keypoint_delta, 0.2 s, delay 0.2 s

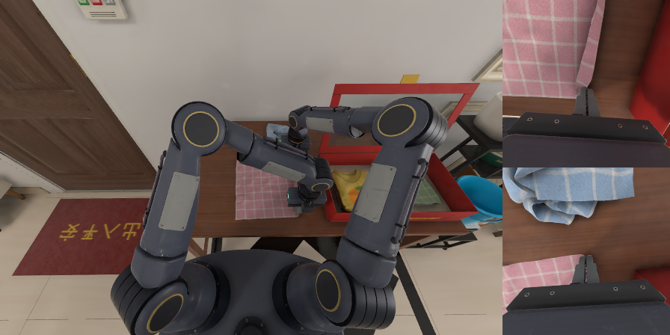R 169 637 507, 0 100 4, 100 0 0, 2. L 169 628 267, 0 100 0, 100 0 1, 2. Base. Head 0 54. Camera 650, 0 81 58, 100 0 0

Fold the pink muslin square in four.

R498503500504500500495500500 L500500500496500500505500500 B500500500 E500500
